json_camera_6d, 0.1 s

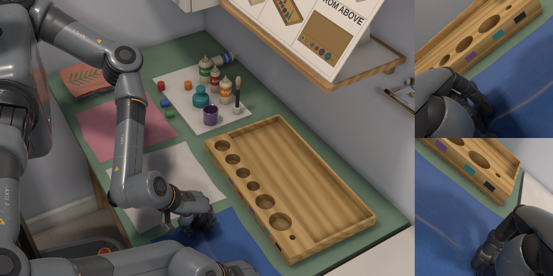R 62 343 1054, 0 72 69, 88 -33 34, 0, tips 14 42 119, 23 47 123, 6 66 122, -14 58 121. L -26 224 1177, 1 72 69, -87 34 -34, 15, tips 17 -29 123, 26 -70 124, 6 -52 125, -13 -48 121. Camera 991, -1 -72 -69
{"right": {"position": [0.062, 0.343, 1.054], "rotation": [-0.473, -0.610, 0.635, 0.881, -0.331, 0.338], "gripper": 0.000, "thumb": [0.014, 0.042, 0.119], "index": [0.023, 0.047, 0.123], "middle": [0.006, 0.066, 0.122], "ring": [-0.014, 0.058, 0.121]}, "left": {"position": [-0.026, 0.224, 1.177], "rotation": [0.485, 0.599, -0.637, -0.874, 0.344, -0.342], "gripper": 0.015, "thumb": [0.017, -0.029, 0.123], "index": [0.026, -0.070, 0.124], "middle": [0.006, -0.052, 0.125], "ring": [-0.013, -0.048, 0.121]}}

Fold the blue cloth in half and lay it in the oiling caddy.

{"right": {"position": [0.061, 0.345, 1.055], "rotation": [-0.473, -0.611, 0.635, 0.881, -0.330, 0.338], "gripper": 0.000, "thumb": [0.020, 0.065, 0.108], "index": [0.021, 0.028, 0.114], "middle": [0.006, 0.063, 0.122], "ring": [-0.014, 0.056, 0.120]}, "left": {"position": [-0.028, 0.227, 1.178], "rotation": [0.485, 0.600, -0.636, -0.874, 0.342, -0.344], "gripper": 0.000, "thumb": [0.019, -0.050, 0.117], "index": [0.025, -0.059, 0.122], "middle": [0.006, -0.047, 0.122], "ring": [-0.014, -0.056, 0.121]}}
